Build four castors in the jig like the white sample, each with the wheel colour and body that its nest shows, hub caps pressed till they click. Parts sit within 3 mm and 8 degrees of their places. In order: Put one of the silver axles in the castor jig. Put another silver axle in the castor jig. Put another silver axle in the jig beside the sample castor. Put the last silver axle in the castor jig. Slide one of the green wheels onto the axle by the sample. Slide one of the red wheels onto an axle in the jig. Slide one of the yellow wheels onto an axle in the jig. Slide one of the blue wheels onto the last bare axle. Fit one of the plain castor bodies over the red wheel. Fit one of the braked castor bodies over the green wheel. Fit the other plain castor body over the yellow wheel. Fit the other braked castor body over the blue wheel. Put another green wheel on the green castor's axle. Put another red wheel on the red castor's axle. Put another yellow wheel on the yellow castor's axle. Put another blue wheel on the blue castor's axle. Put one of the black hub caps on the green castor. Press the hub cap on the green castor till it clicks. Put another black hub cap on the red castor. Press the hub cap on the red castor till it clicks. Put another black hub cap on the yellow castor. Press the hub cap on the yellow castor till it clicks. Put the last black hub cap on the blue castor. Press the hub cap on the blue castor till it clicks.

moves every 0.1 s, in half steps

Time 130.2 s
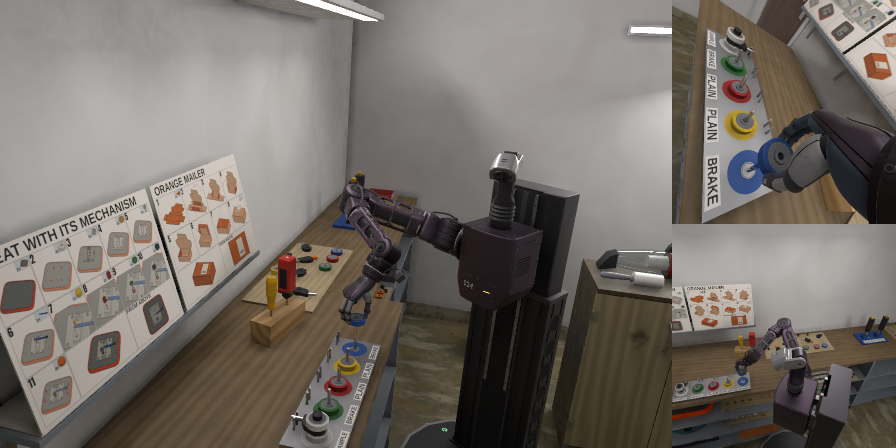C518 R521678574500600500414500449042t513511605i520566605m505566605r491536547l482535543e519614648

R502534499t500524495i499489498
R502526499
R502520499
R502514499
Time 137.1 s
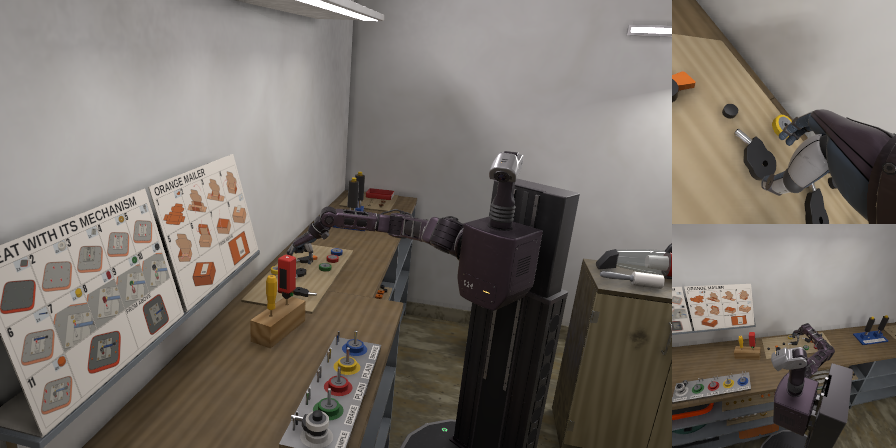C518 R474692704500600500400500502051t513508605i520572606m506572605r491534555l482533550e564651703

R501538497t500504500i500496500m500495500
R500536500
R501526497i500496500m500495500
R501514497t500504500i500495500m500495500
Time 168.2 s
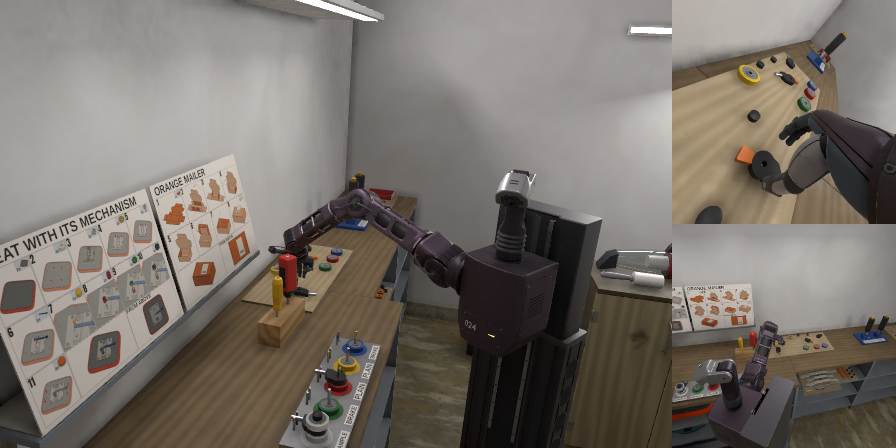C518 R475690663500600500523500597052t512507604i520571605m505572605r492534555l482533550e524609620

hold
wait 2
R500508500501500502500
R501520497
R501534497
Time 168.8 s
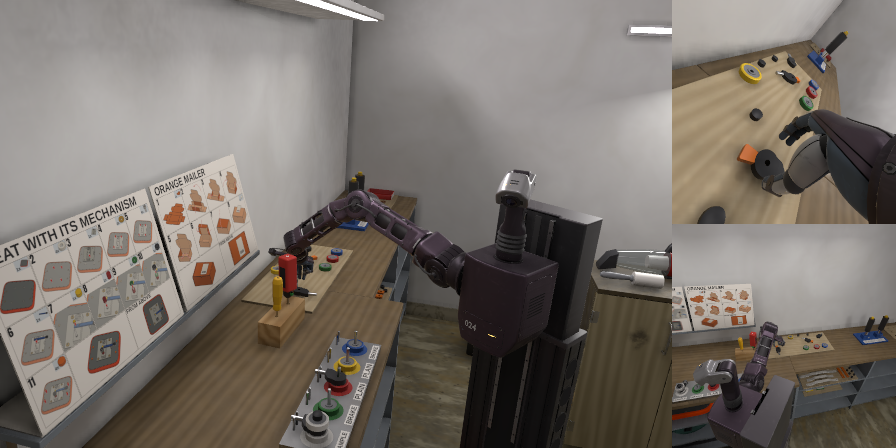C518 R475693663500600500523500597052t512507604i520571605m505572605r492534555l482533550e524610620

R502540499t500505500i500495500m500495500
R502534499
R502524499t500505500i500495500m500495500
R501514497t500504500i500495500m500495500
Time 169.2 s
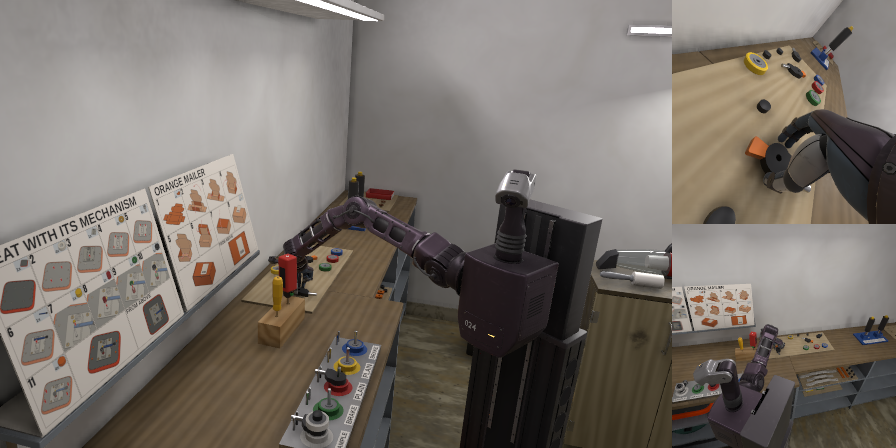C518 R475699663500600500523500597042t512512604i520566605m505567605r492534555l482533550e523615622

R502508499t500504500i500495500m500495500
Rt500504500i500495500m500495500
Rt500504500i500495500m500495500
Rt500499500i500496500m500499500
Rt500504499i500499500m500498499
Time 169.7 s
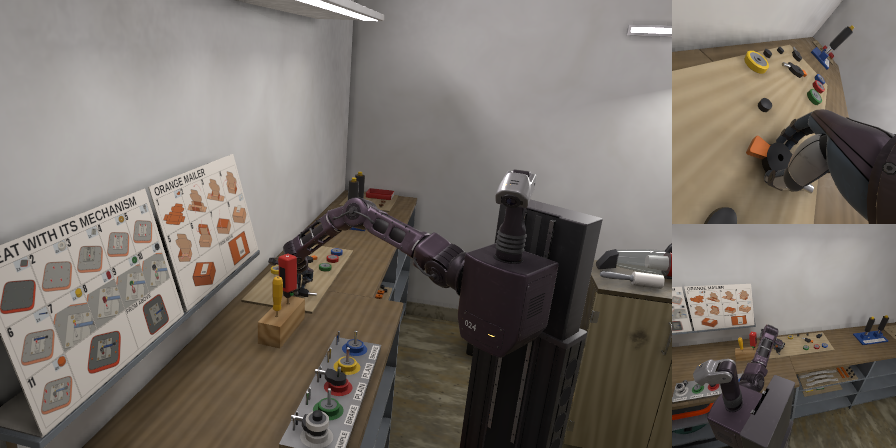C518 R475700663500600500523500597035t512514605i520561605m505562606r492534555l482533550e522616622

Rt501513498i499496499m500495498r500500499l500500498
Rt502522495i499493498m500491497r500500497l501500498
Rt502523495i499490498m500489497
Rt502523494i499489497m500488496l501500498
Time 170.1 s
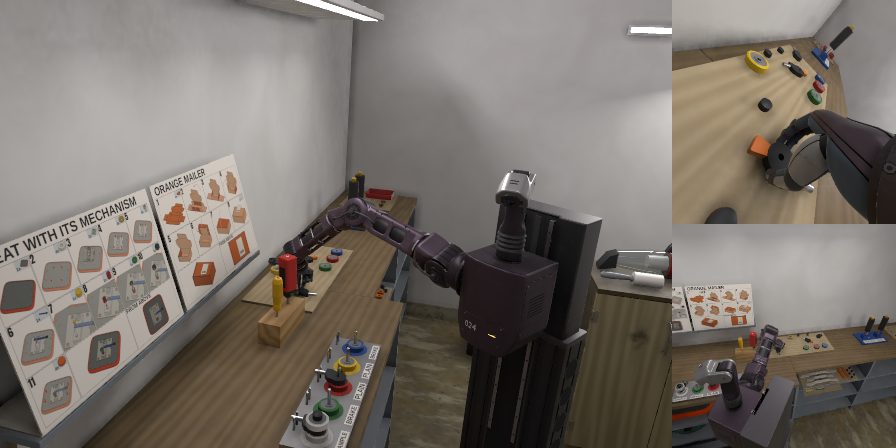C518 R475700663500600500523500597032t513516604i520561605m505562605r492534553l482533548e522616622

Rr500500498
R504498498r500500498l500500498
Rr500500498l500500498
hold
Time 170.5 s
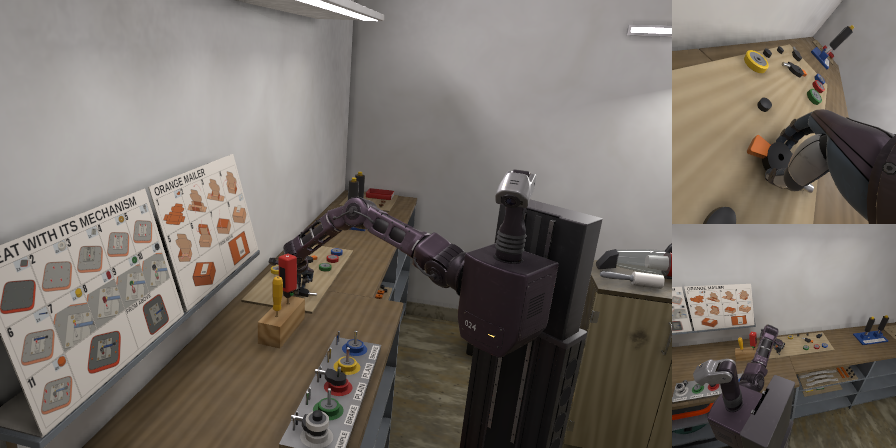C518 R475700663500600500523500597032t513516604i520560605m506562605r492534551l482533546e523616622

Ri499489498r500500498l500500498
hold
hold
R501476497500494500500r500501498l500501499
R501450497500486500500
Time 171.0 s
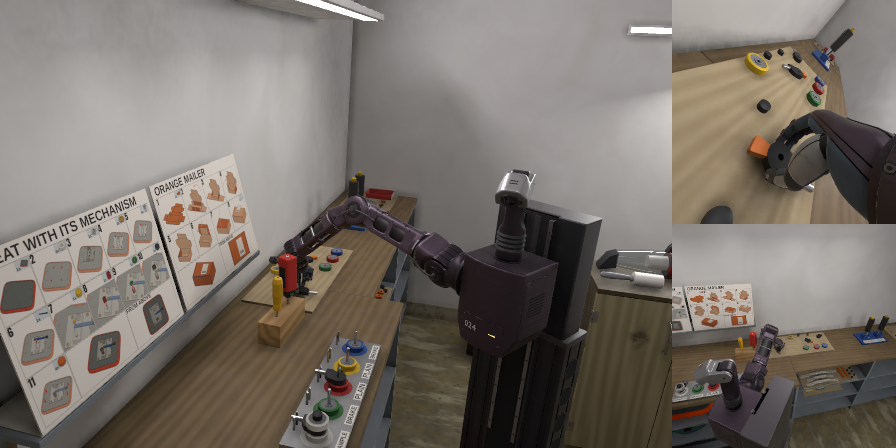C518 R475697663500600500521500598032t513516604i521560605m506562605r492534548l482534544e523615622

R501420497500484500500e517436485
R504404498500484500500e522430485
R503396496500478500500
R505400488500470500500r499501499l500501499
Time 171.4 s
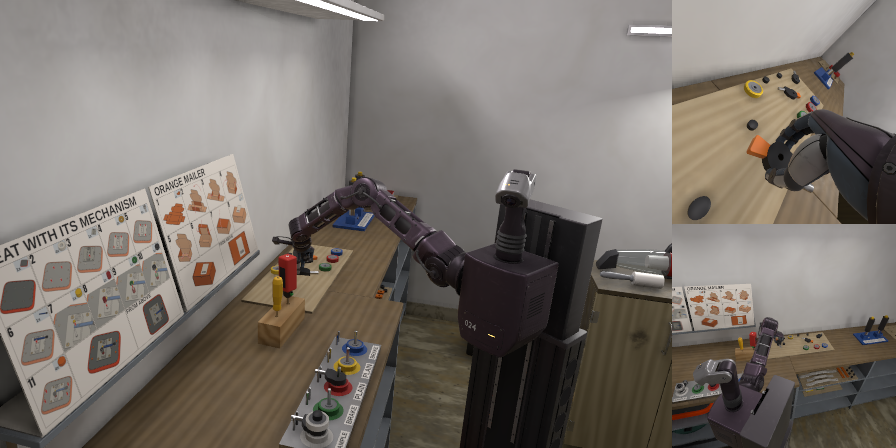C518 R475678663499600500506500600032t513516604i521560605m506562605r492535548l482534544e528600619

R511420472500464500500
R518442455502462499500
R524466444502462499500
R525480438500462500500
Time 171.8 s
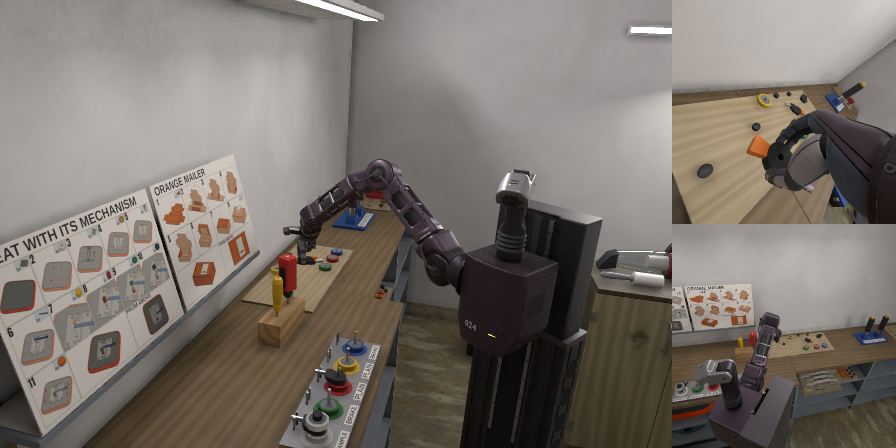C518 R478668655499600501482499598032t513516604i521560605m506562605r491536547l482535543e537586615

R525488438499462498500
R524492439499462498500e542474504
R522498440499462498500e548490525
R522500440498460501500e553500539
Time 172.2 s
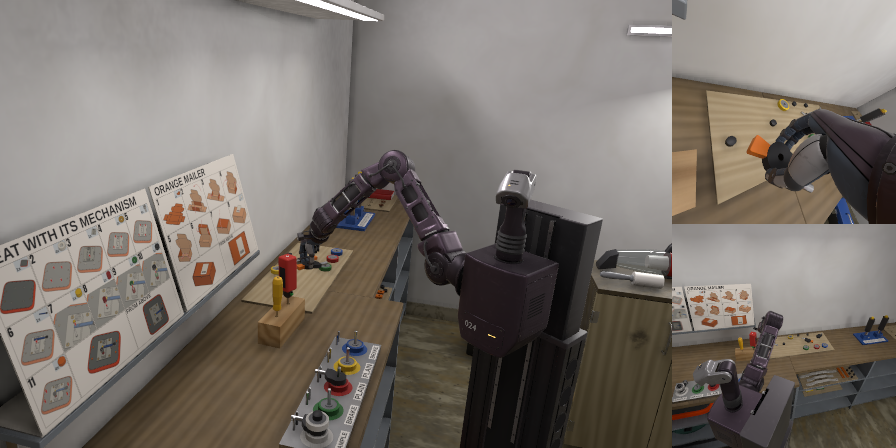C518 R483667643500600500456500590032t513516604i521560605m506562605r491536547l482535543e546579615

R521502443498462501500e550504538
R522502445500462500500e545508536
R520502446500462500500e539512534
R518502446500462500500e537516535
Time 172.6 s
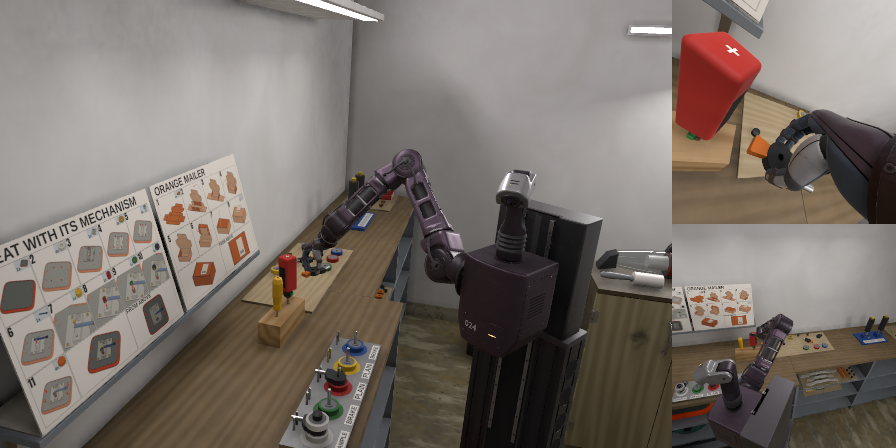C518 R488667630499600500430499572032t513516604i521560605m506562605r491536547l482535543e556580623

R517502449499460498500e536522536
R515502450499462498500e533524535
R515502450500462500500e529526532
R515502450500462500500e527526531
